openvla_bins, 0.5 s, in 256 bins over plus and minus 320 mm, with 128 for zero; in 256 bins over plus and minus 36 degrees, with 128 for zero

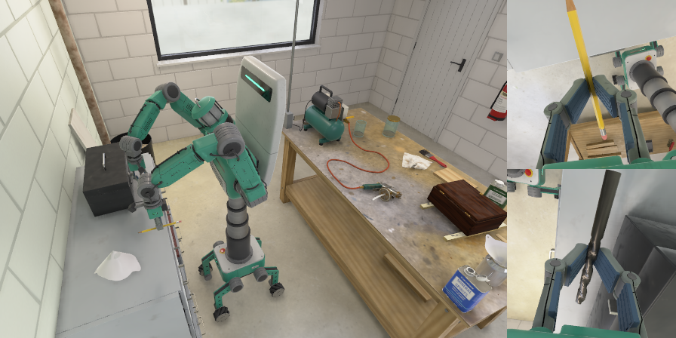R -569 57 1458, -1 79 61, -92 23 -31, 10. L -385 234 1175, 0 79 61, -36 -57 74, 7. Base. Camera 1236, 1 -79 -61

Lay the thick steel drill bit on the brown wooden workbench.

128 128 128 128 128 128 15 128 128 128 128 128 128 1 126 119 128
